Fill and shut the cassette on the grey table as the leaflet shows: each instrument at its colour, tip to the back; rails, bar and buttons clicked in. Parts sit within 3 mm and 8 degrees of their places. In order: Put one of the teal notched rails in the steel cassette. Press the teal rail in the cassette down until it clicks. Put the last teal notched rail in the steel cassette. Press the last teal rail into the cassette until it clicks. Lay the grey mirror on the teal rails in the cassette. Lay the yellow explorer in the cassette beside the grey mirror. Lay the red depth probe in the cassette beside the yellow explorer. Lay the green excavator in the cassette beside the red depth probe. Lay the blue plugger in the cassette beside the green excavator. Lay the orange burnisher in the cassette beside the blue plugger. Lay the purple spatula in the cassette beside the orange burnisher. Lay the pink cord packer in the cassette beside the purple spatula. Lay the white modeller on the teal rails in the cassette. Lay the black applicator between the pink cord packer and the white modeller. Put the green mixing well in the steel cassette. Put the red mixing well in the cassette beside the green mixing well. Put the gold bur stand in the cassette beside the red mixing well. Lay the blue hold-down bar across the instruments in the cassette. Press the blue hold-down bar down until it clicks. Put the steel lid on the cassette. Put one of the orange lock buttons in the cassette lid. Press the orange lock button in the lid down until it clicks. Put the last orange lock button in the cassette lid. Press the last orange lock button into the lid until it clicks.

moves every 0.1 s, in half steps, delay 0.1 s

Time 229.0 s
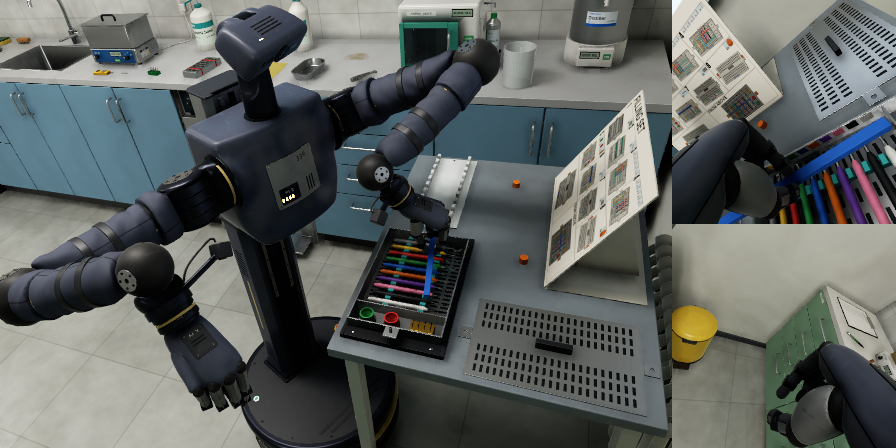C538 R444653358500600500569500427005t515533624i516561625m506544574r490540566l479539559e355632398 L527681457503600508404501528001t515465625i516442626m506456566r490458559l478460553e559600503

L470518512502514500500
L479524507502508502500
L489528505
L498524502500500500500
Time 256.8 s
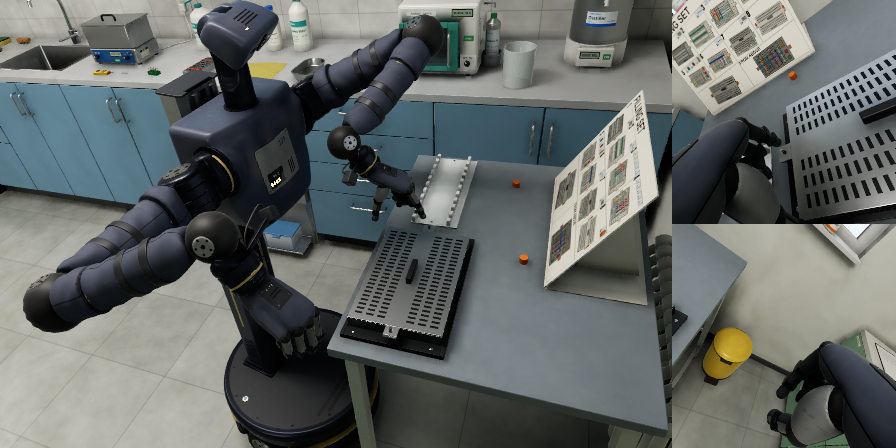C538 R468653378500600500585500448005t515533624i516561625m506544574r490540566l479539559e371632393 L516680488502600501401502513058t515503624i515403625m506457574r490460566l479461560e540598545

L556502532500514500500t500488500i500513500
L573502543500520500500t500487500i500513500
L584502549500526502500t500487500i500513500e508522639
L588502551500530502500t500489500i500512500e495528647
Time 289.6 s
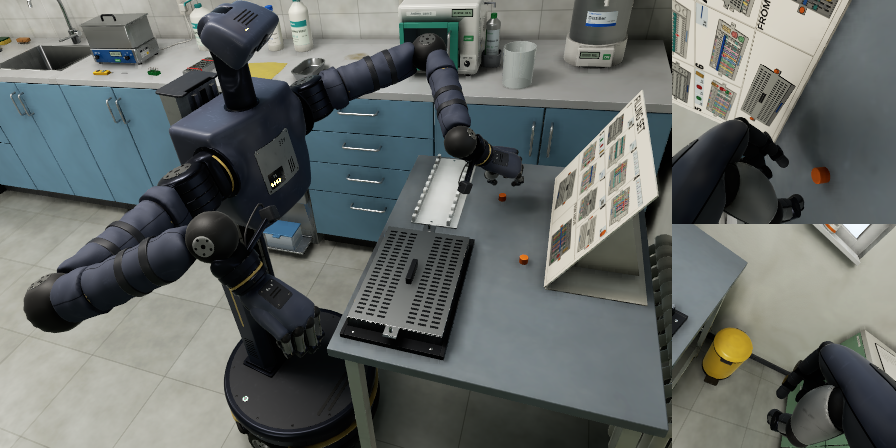C538 R468653378500600500585500448005t515533624i516561625m506544574r490540566l479539559e371632393 L586690523515586549404500530019t515477625i515429625m506456574r490460566l479461559e546621585

L501494506466500509500
L503494507466500511500
L503494507468500512500
L501494506470500510500
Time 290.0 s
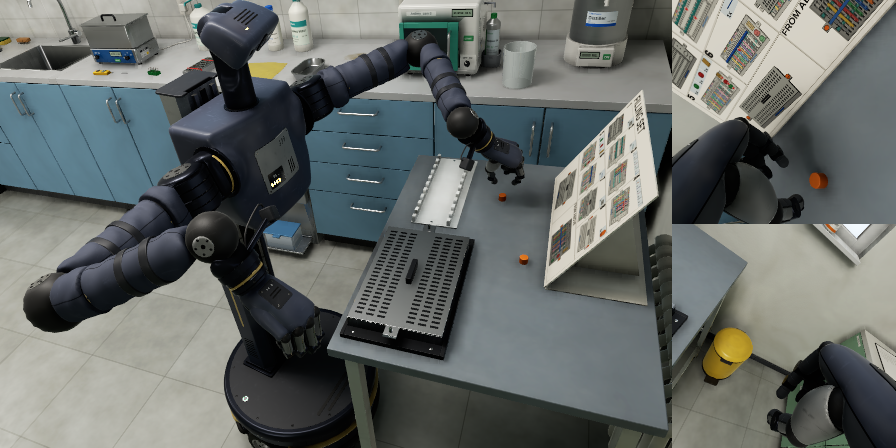C538 R468653378500600500585500448005t515533624i516561625m506544574r490540566l479539559e371632393 L586689523509595529404500530019t515477625i515429625m506456574r490460566l479461559e543623594

L501496506471500508500
L501498504475500506500
L501498504481500505500
L501498504487500504500
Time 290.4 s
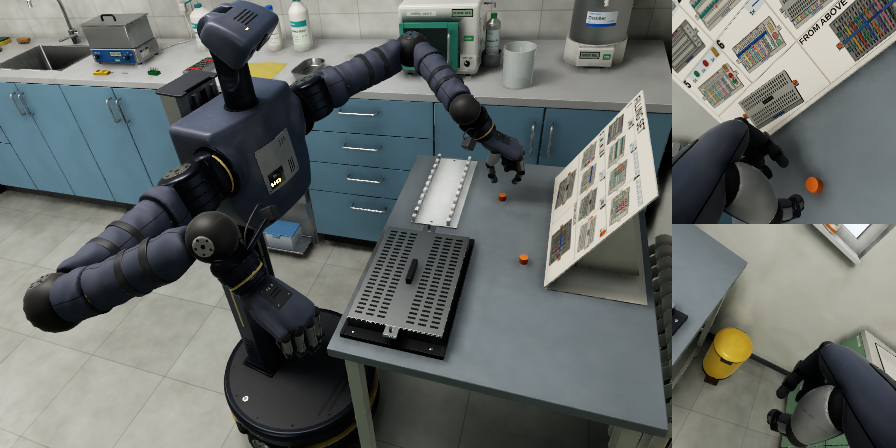C538 R468653378500600500585500448005t515533624i516561625m506544574r490540566l479539559e371632393 L586688523502600508404500530019t515477625i515429625m506456574r490460566l479461559e538626604

L500500502490500503500
L500500500
hold
hold
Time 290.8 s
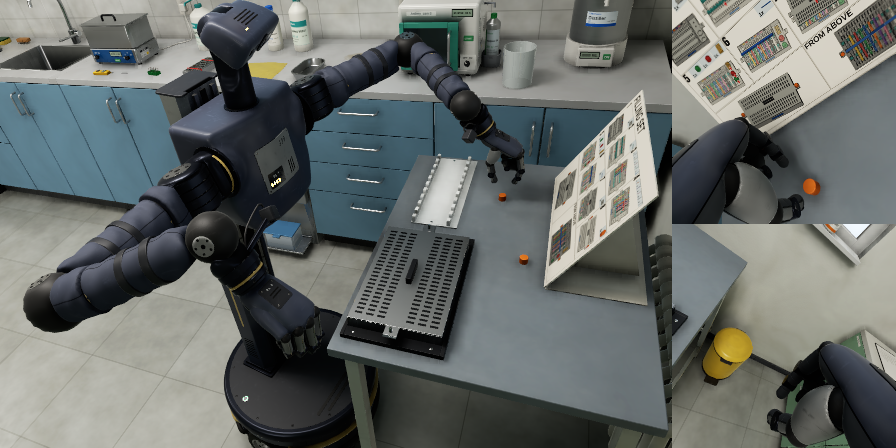C538 R468653378500600500585500447005t515533624i516561625m506544574r490540566l479539559e371632393 L586688524500600500405500530019t515477625i515429625m506456574r490460566l479461559e537628607

L498512498
L497526495
L497532495500502502500
L498530498e503500496
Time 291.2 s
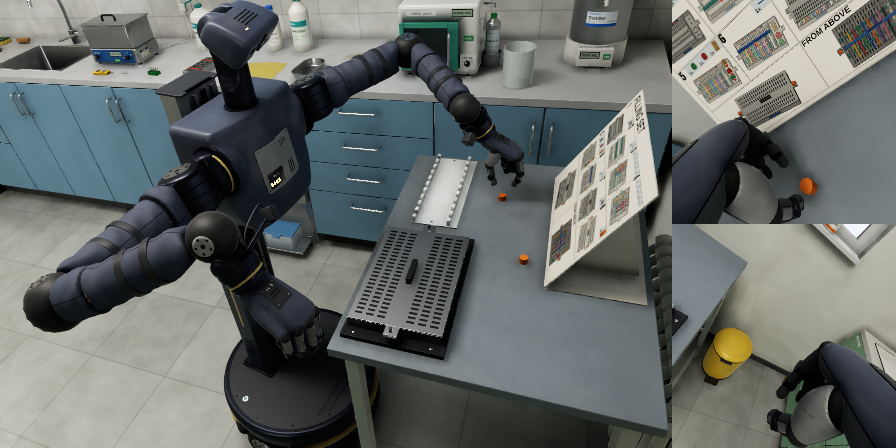C538 R468653378500600500585500448005t515533624i516561625m506544574r490540566l479539559e371632393 L586691523500600500405500530019t515477625i515429625m506456574r490460566l479461559e537628607

L498528500
L498526500
L498524500
L500518500
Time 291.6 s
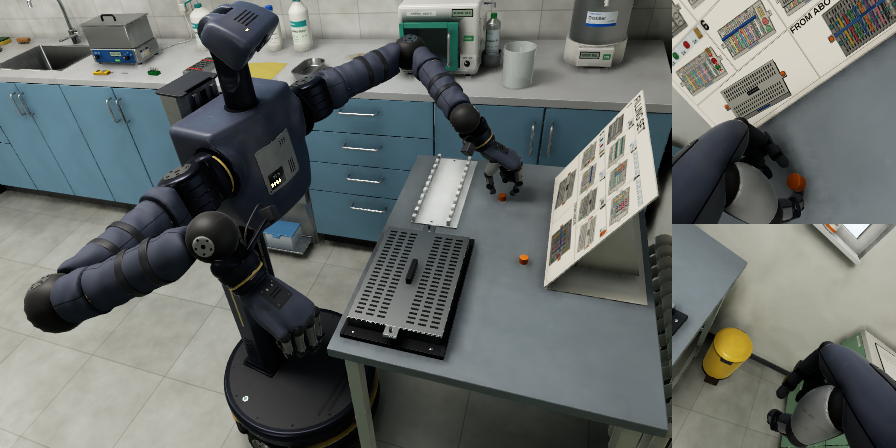C538 R468653378500600500585500448005t515533624i516561625m506544574r490540566l479539559e371633393 L586698523500600500405500531019t515477625i515429625m506456574r490460566l479461559e538630606

L500510500
hold
hold
Lt500495500i500504500
Lt500494500i500505500
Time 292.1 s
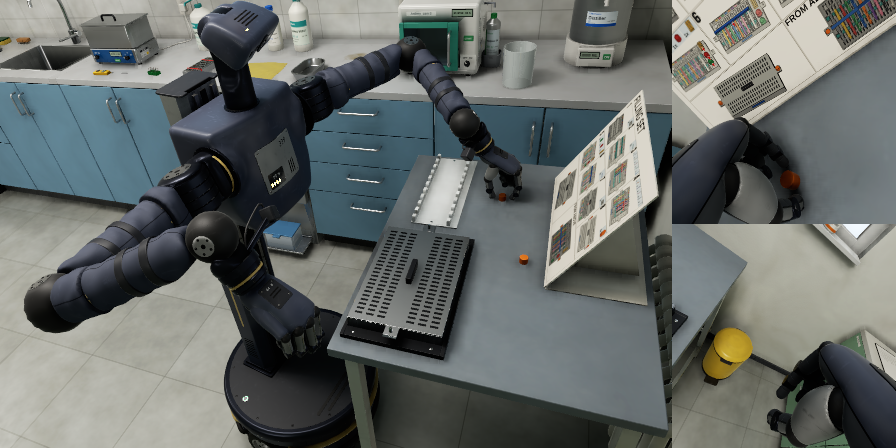C538 R468653378500600500585500448005t515533624i516561625m506544574r490540566l479539559e371633393 L586700523500600500405500530019t515477625i515429625m506456574r490460566l479461559e538630605

hold
Lt500495500i500505500
Lt500495500i500505500
Li500505500
